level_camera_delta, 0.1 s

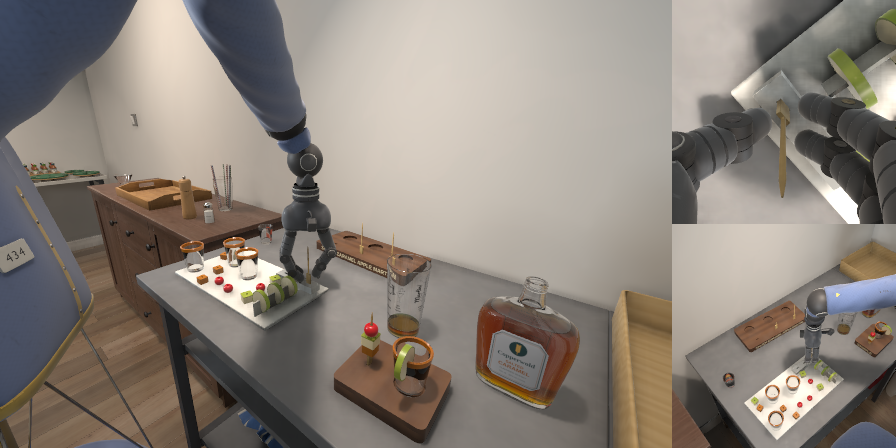R -65 344 668, 0 100 0, -98 0 -18, 18, tips 0 -21 177, 15 20 178, -15 19 178. Base. Camera 401, 0 32 95, 100 -1 0

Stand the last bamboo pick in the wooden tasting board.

R500505500500500500500i500499500m500500500 B500500500
